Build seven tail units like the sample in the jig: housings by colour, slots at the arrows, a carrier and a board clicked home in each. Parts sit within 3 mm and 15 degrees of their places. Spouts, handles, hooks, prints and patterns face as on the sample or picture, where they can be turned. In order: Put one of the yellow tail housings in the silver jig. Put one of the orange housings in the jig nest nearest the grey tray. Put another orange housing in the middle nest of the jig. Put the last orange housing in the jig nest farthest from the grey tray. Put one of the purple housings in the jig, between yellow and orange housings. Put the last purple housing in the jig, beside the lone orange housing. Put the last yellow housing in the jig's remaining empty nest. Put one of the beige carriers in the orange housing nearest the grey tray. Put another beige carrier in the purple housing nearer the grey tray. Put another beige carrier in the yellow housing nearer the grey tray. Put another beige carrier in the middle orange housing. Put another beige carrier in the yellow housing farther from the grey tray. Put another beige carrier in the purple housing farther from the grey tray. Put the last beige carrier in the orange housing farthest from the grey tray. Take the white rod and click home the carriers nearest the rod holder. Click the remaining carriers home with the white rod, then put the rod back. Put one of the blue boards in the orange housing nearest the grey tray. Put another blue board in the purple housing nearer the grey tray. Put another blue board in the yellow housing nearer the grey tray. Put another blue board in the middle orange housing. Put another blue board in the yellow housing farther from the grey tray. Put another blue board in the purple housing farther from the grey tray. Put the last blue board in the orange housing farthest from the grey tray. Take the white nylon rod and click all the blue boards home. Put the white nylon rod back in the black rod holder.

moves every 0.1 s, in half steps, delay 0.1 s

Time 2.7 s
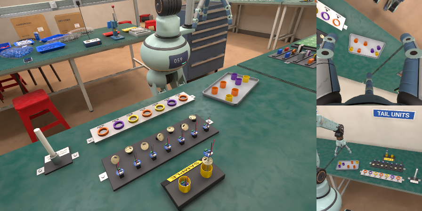C535 R551537451500600501585500553142t500418647i571541647m429541647e521431520

hold
B500499500
B501495500
B503489500
B505483500
B506478500
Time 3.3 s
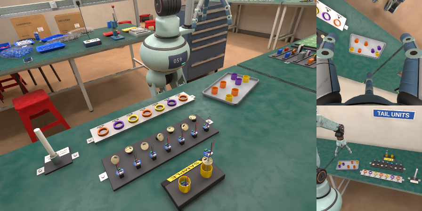C535 R550537450500600500585500553142t500418647i571541647m429541647e520431518

B507475500
B507471500
B508468500
B509466500
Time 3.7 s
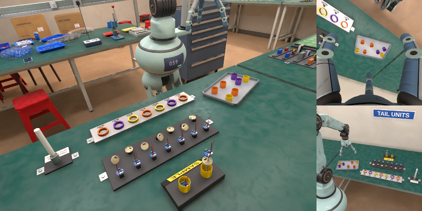C535 R541537440500600500585500553142t500418647i571541647m429541647e509431507

B510465500
B510464500
B509464500
B509465500
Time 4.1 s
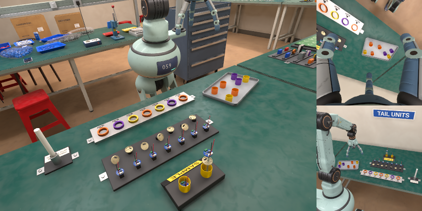C535 R532537430500600501585500553142t500418647i571541647m429541647e501431498

B509467500
B508469500
B507473500
B506477500
